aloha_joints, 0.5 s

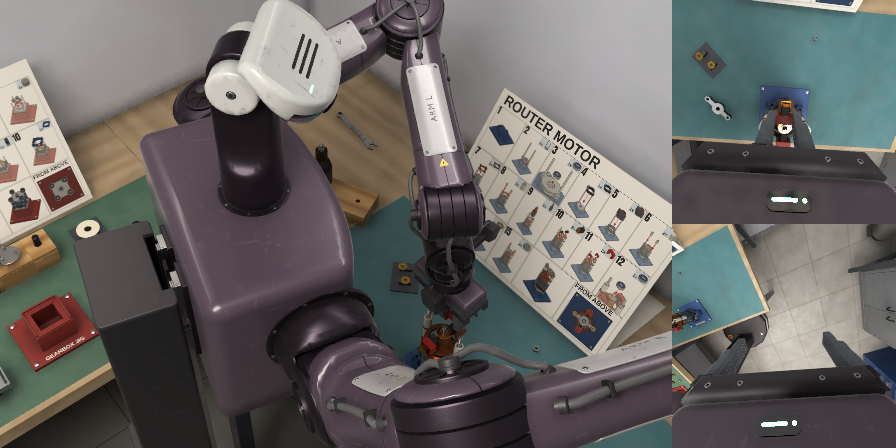R joints 4 141 -7 97 -81 51 96, 368 -492 458, 0 0 -100, 0 -100 0, 110. L joints 105 7 -111 118 -71 -4 34, 352 -1 171, 17 4 -98, 26 -96 0, 23. Torso joints 854. Base. Camera -113 -636 1269, 25 61 -75, 92 -39 0
[1.836, 0.120, -1.945, 2.056, -1.247, -0.076, 0.600, 0.21, 0.074, 2.469, -0.122, 1.693, -1.413, 0.885, 1.675, 1.00, 0.854, 0.000, 0.000, 0.000]

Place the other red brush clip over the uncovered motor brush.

[1.826, 0.120, -1.959, 2.017, -1.237, -0.076, 0.569, 0.00, 0.074, 2.469, -0.123, 1.693, -1.413, 0.885, 1.675, 1.00, 0.854, 0.000, 0.000, 0.000]
